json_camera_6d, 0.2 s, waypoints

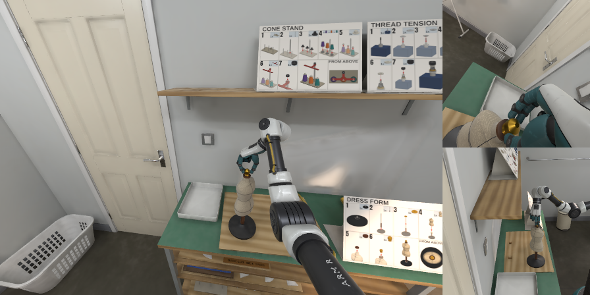R 119 104 674, 0 90 44, -95 -13 28, 21, tips 15 28 125, 24 64 126, 6 64 125, -10 40 66, -22 39 60. Base. Camera 789, 0 -90 -44
{"arm": {"position": [0.119, 0.104, 0.674], "rotation": [-0.308, 0.421, -0.853, -0.952, -0.133, 0.277], "gripper": 0.021, "thumb": [0.015, 0.028, 0.125], "index": [0.024, 0.064, 0.126], "middle": [0.006, 0.064, 0.125], "ring": [-0.010, 0.040, 0.066], "little": [-0.022, 0.039, 0.060]}, "base": [0.000, 0.000, 0.000]}

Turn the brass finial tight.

{"arm": {"position": [0.119, 0.105, 0.674], "rotation": [-0.468, 0.390, -0.793, -0.884, -0.204, 0.421], "gripper": 0.003, "thumb": [0.017, 0.048, 0.119], "index": [0.022, 0.056, 0.123], "middle": [0.005, 0.056, 0.122], "ring": [-0.010, 0.040, 0.063], "little": [-0.021, 0.039, 0.057]}, "base": [0.000, 0.000, 0.000]}
